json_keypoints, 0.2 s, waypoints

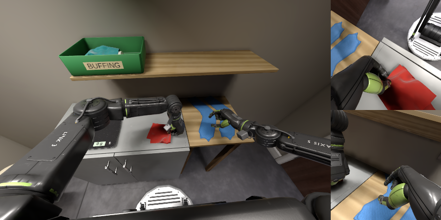R 425 -281 909, 35 43 -83, 90 10 43, 17, tips 15 25 124, 15 69 125, 6 43 74, -10 40 66, -21 39 60. L 422 -62 822, 18 45 -88, 30 82 48, 0, tips 16 -41 123, 17 -56 124, 7 -45 63, -11 -43 56, -22 -42 51. Base. Camera 101 -9 1380, 67 -5 -74, -8 -100 0
{"right": {"points": [383.2, -332.8, 1009.4, 409.0, -283.2, 901.6, 441.8, -279.5, 917.4], "thumb": [15.2, 24.9, 124.5], "index": [15.0, 69.5, 125.4], "middle": [6.5, 43.5, 74.1], "ring": [-9.9, 40.1, 66.3], "little": [-21.3, 38.8, 59.6]}, "left": {"points": [400.0, -115.7, 927.0, 424.9, -54.0, 826.6, 418.8, -70.5, 817.0], "thumb": [15.7, -40.8, 123.0], "index": [17.0, -56.0, 124.0], "middle": [6.7, -45.2, 63.0], "ring": [-10.6, -43.1, 55.7], "little": [-22.4, -41.7, 50.6]}, "base": [0.0, 0.0, 0.000]}

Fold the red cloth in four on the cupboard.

{"right": {"points": [383.1, -333.4, 1008.9, 408.7, -283.9, 901.0, 441.9, -280.1, 917.0], "thumb": [15.0, 24.6, 124.5], "index": [14.9, 69.1, 125.4], "middle": [6.4, 43.5, 74.2], "ring": [-9.9, 39.9, 65.7], "little": [-20.7, 39.0, 59.3]}, "left": {"points": [364.9, -107.9, 926.6, 404.8, -54.1, 826.6, 394.5, -68.2, 816.9], "thumb": [16.3, -46.9, 121.0], "index": [17.9, -49.2, 121.6], "middle": [6.7, -45.0, 63.2], "ring": [-10.8, -43.2, 55.4], "little": [-21.8, -41.7, 51.6]}, "base": [-0.2, 0.4, 0.000]}
